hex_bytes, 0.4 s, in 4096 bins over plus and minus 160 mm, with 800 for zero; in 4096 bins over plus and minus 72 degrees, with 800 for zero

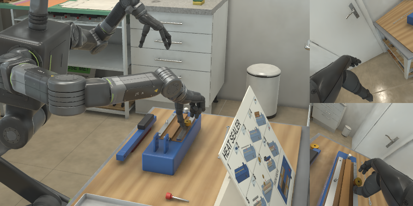R 106 647 1406, 12 98 15, 62 -19 76, 47, tips 18 15 125, 24 76 126, 6 77 125, -10 40 66, -21 40 59. L -8 559 1964, 0 100 0, -98 0 17, 96, tips 15 12 123, 21 -106 124, 4 -106 125, -13 -107 122, -28 -104 102. Base. Camera 753, 0 39 92, 100 1 0

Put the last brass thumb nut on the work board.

83676D82D8E88037FF8837FA8188018008008008008008008008008008008008007FD800801800800800000800800800800800800800800800800800800800800800800800800
